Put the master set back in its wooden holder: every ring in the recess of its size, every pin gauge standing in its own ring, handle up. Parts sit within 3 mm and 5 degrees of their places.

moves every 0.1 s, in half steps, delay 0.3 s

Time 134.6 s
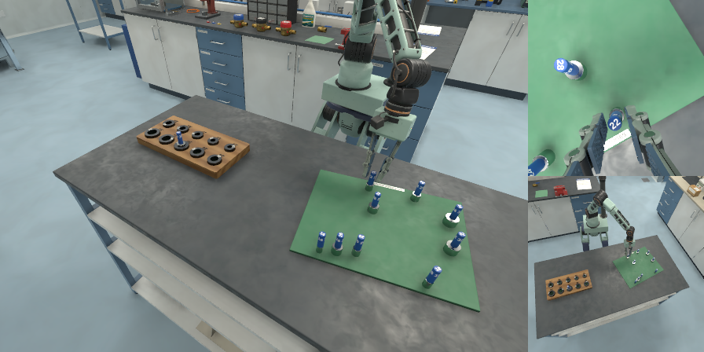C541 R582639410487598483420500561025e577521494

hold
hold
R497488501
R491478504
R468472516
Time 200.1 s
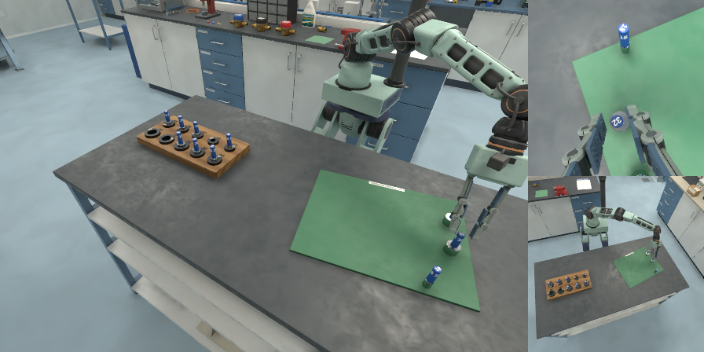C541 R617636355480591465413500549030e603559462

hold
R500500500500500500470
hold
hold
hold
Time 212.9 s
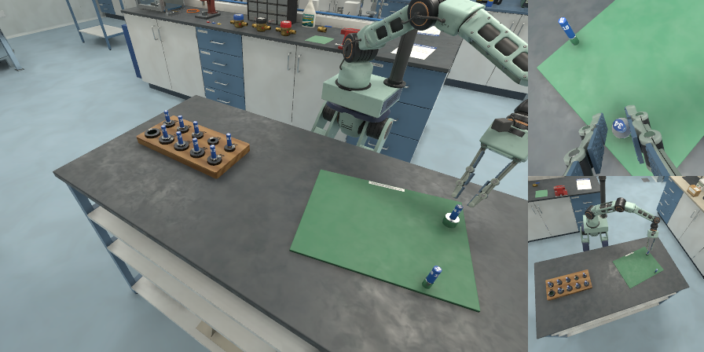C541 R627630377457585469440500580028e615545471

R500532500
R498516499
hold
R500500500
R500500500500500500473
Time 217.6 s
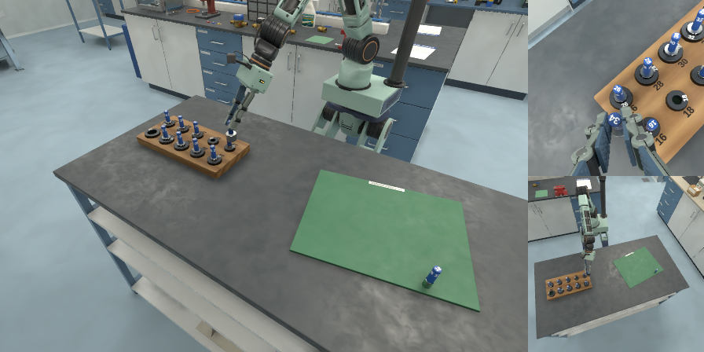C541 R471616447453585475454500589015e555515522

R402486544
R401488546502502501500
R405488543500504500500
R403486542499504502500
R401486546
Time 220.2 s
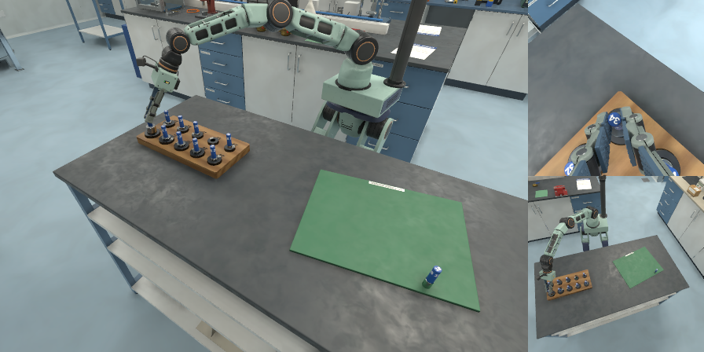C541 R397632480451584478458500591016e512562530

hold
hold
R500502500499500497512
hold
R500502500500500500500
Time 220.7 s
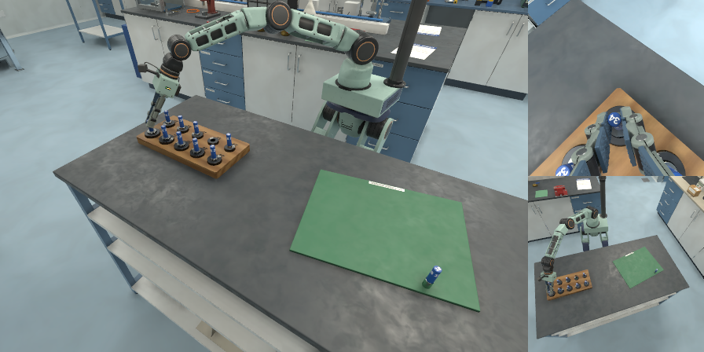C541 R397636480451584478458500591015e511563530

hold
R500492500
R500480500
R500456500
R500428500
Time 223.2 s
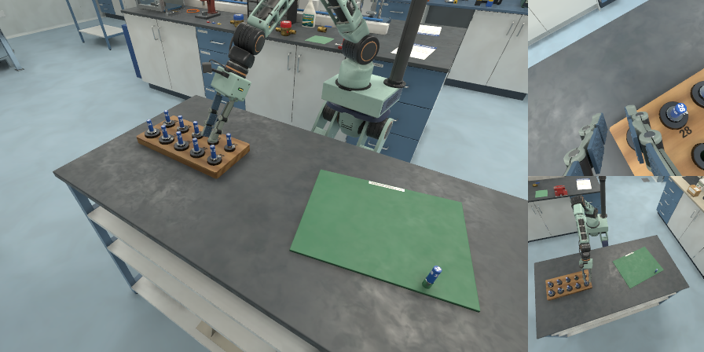C541 R466619428458583464434500575028e545523517

R587504434498484499500
R586504436499484502500e520500477
R587504434499484502500
R587506434498484499500
R587504434498484499500
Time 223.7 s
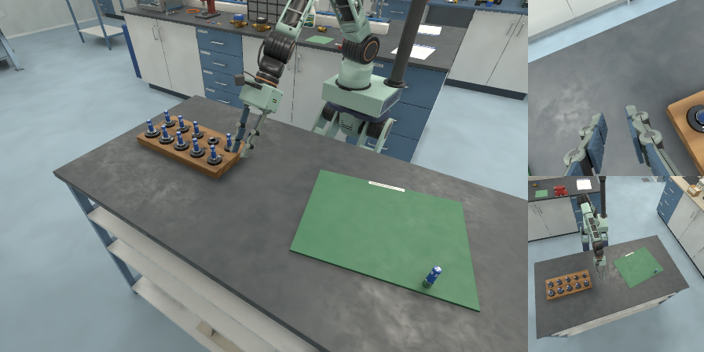C541 R490620410464583457424500565028e552522509

R587504434500484500500
R587504434499484502500
R584506435497484501500
R587504434498484499500
R587504434498486499500
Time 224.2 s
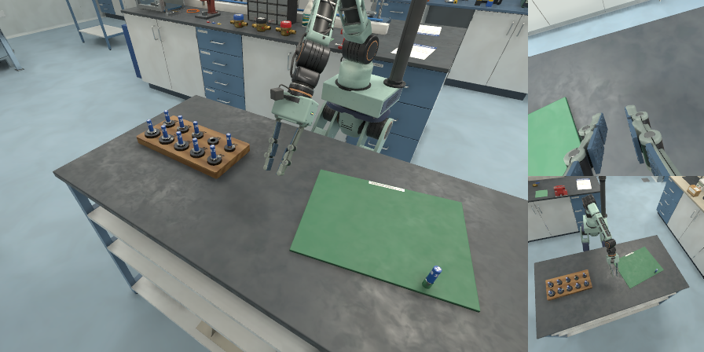C541 R514621392470582452415500553028e558524500

R589506435498486499500
R590504433497486501500e518522460
R587504434499486502500
R586504436499486502500
R587504434498488499500
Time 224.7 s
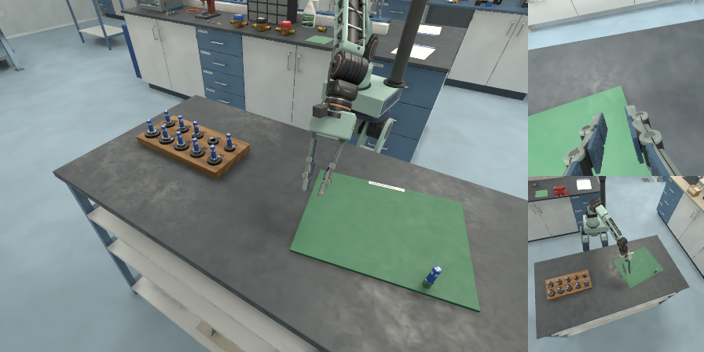C541 R537622374477582447409500541028e563529490

R587504434498488499500
R587504434498488499500
R587504434497488501500
R586506436497490501500
R586508436497492501500
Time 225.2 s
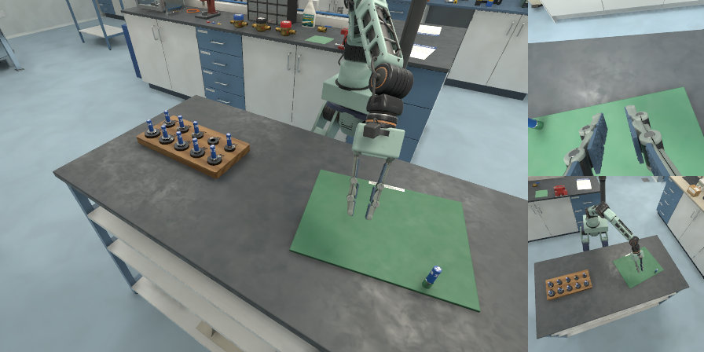C541 R561624356483582445404500529028e571539477

R585508437
R579510441
R566516452
R542520466
R520516481
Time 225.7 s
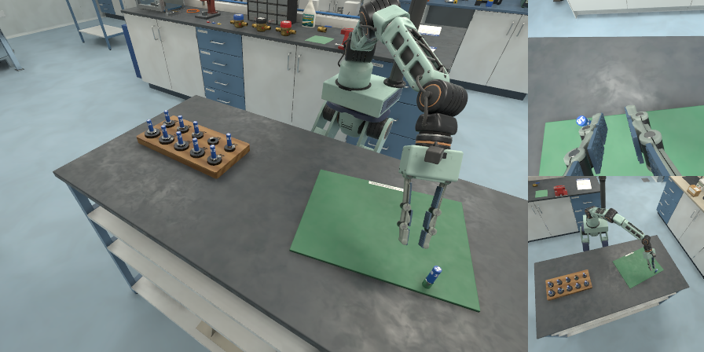C541 R584625339486581443403500523028e585555464

R509510491
R502504497
hold
hold
R500514500
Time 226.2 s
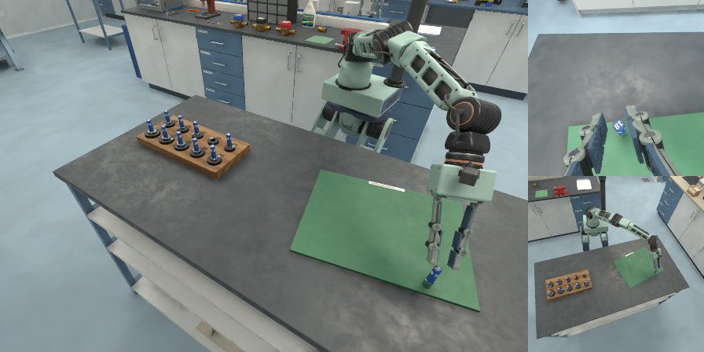C541 R593630333486581443403500523028e590564460

R501528498
R501544498
R500546500
R499534502
R500514500
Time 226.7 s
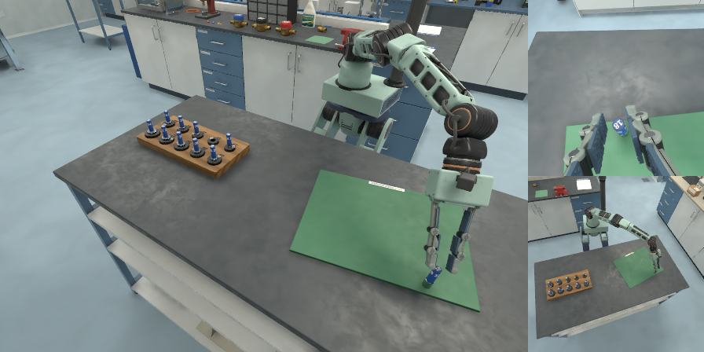C541 R593635333486581442403500523028e590566459

R500504500
hold
R500500500500500500473
hold
hold
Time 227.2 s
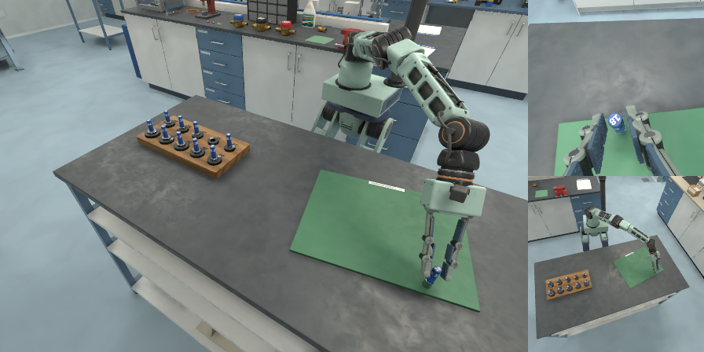C541 R593640333486581442403500523028e590567459

hold
hold
hold
hold
hold
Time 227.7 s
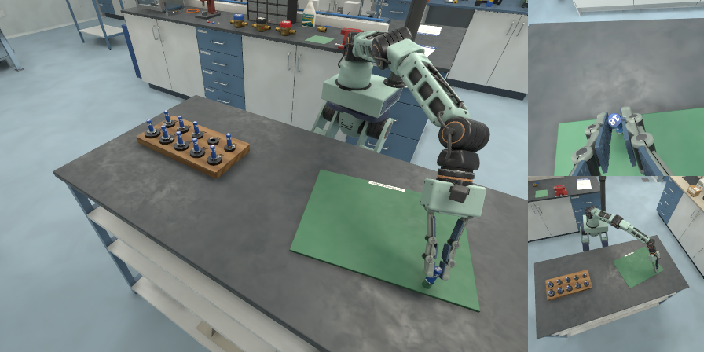C541 R593640333486581442403500523015e590567459

R496488503
R491478509
R471470527e463448521
R450472548
R432474565
R424480575
R419484581503500499500
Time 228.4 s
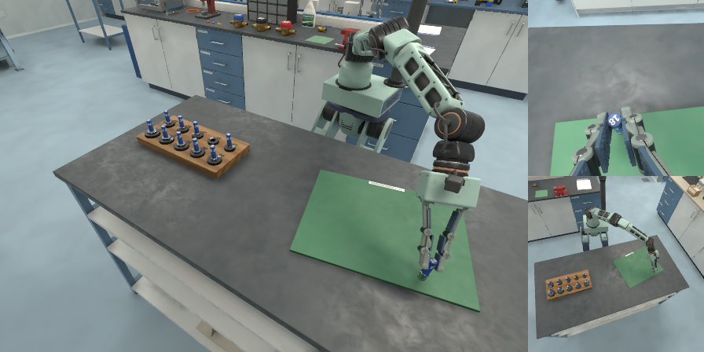C541 R587635338486580442403500523015e584557463

R420488579
R420488579
R420488579
R420488579
R422490578
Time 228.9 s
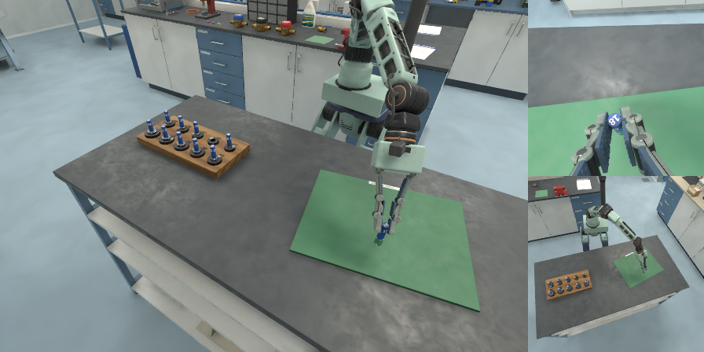C541 R566630359487580442403500523015e570536479

R420490579
R421488575e451474564
R421488575e449480568
R421488577
R422488578
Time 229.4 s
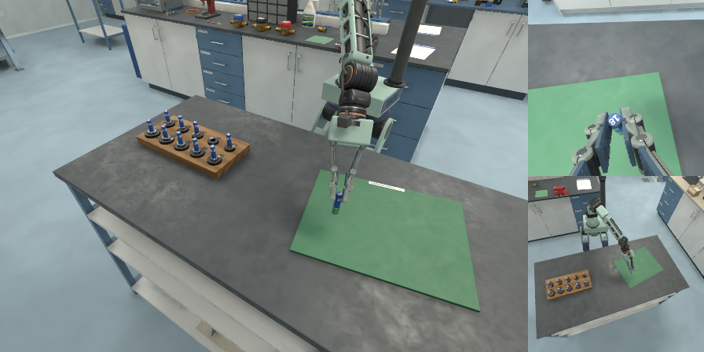C541 R544627380487580442403500523015e559526497

R422488578
R421490577
R421490577
R421490575
R421490575
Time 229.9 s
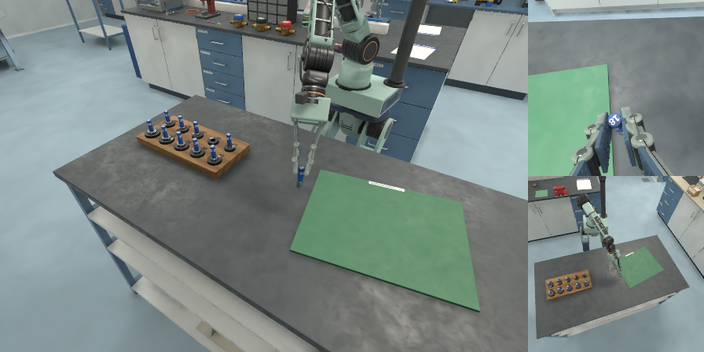C541 R522624402486580442403500523015e547522516

R420490579e456514579
R421488580e459518582
R421488577
R420488579
R421490577
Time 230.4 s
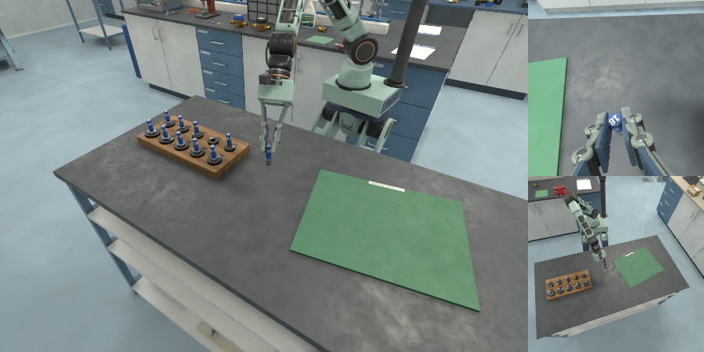C541 R501620423487581442403500523015e536524538

R421490575
R421490575
R421488577
R420494579
R421500577e477542549
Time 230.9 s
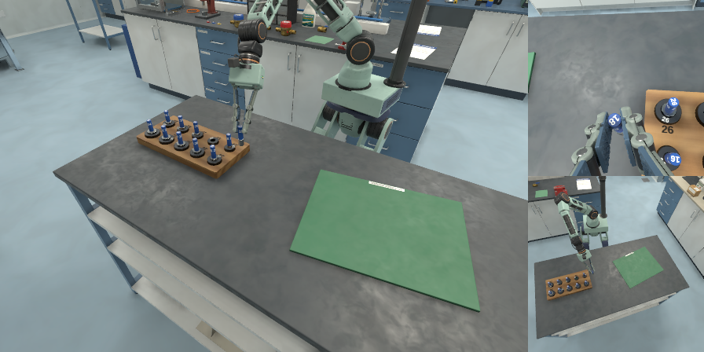C541 R479617444487580442403500523015e530531557

R425514573e476546544
R434528566502500501500e477544533
R455542544e480536519
R476546523e486526508
R492532507
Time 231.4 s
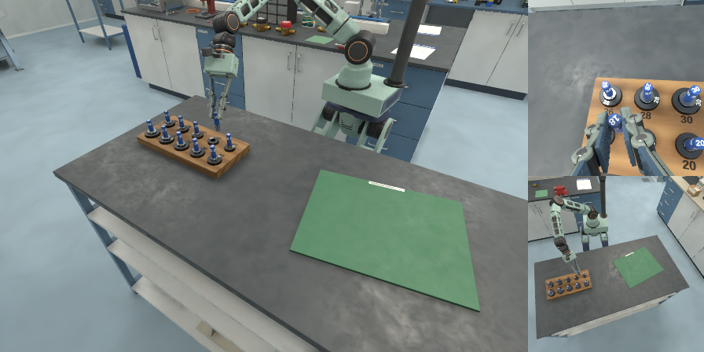C541 R458619464487581442403500522015e524543570

R500512500
hold
R500500500
hold
hold
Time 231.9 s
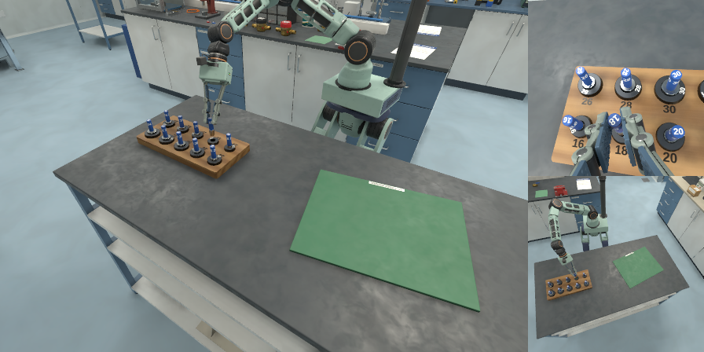C541 R455626467486581443403500523015e522546571

R500512500498500499500
R501524498497500498500
R501530498
R500526500
R500526500
R500528500
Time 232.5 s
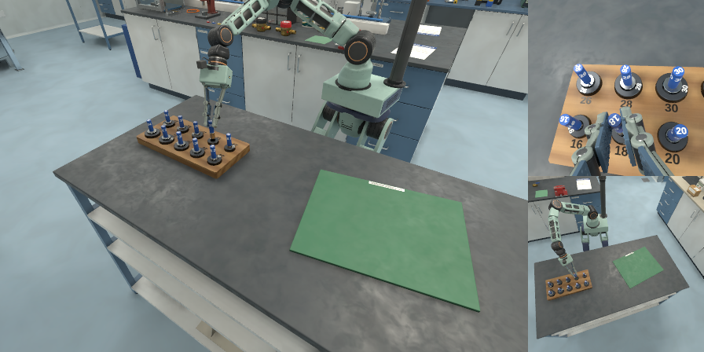C541 R455630467487580442403501523015e520549571

R500522500
R500510500
hold
hold
R500504500500500500512
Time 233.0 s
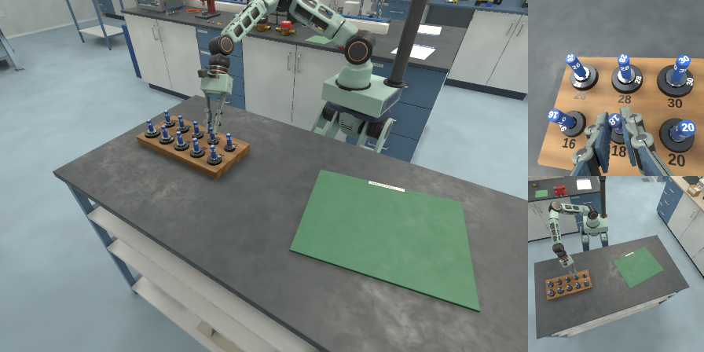C541 R455636467487580441403501523015e519551571

hold
hold
hold
R500492500
R500482500
R500462500
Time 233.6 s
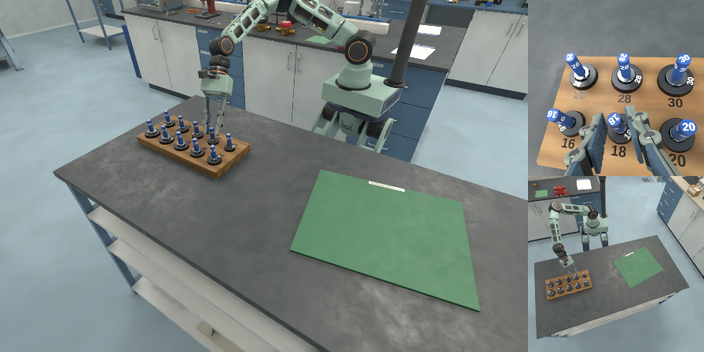C541 R455636467487580441403501523027e519552571

R500438500
R507418504503500499508
R519410511508500498500
R537416520515500497523
R556428531524500495500e550434489
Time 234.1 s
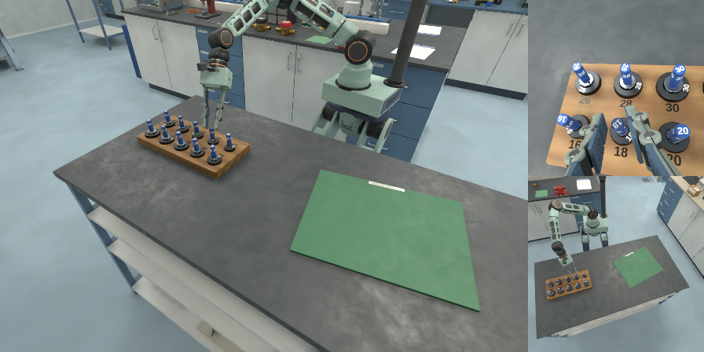C541 R455626467487580442403501523028e523545571

R568446538527500492531
R569464541527500492500
R560476536526498494517
R545486525519498495500
R524494514512500495503
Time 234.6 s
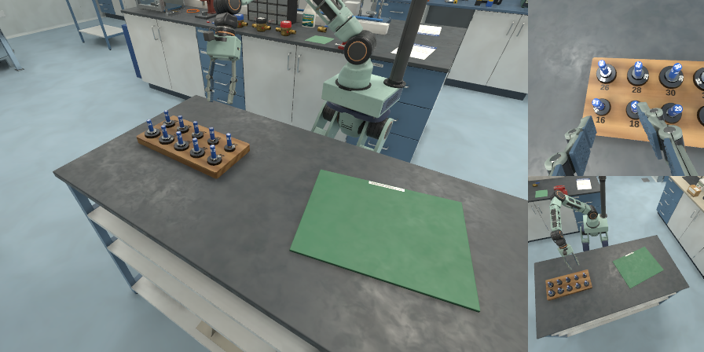C541 R468607475490590457403500523068e536528568

R511498509
R505500503503500499500
hold
hold
hold
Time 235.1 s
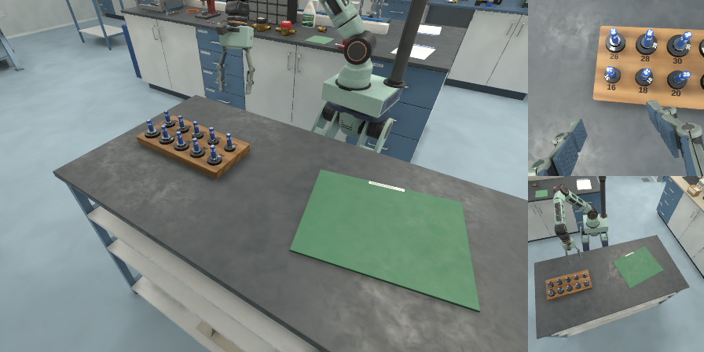C541 R477604480493595469403500523081e541523565

R500500500
hold
hold
hold
hold
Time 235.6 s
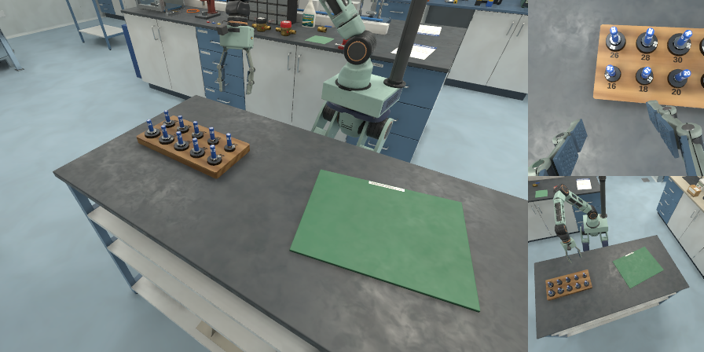C541 R477604480493595469403500523081e541523565

hold
hold
hold
hold
hold
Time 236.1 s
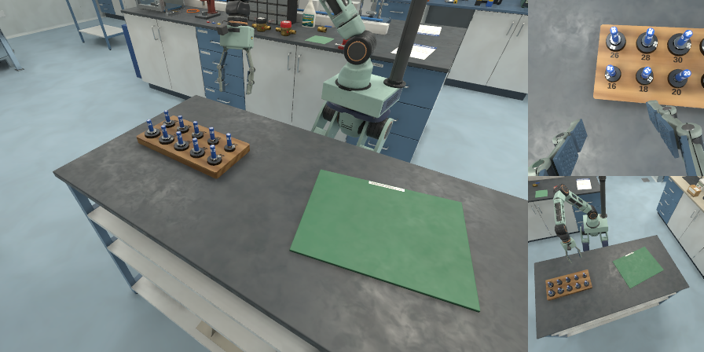C541 R477604480493595469403500523081e541523565

done
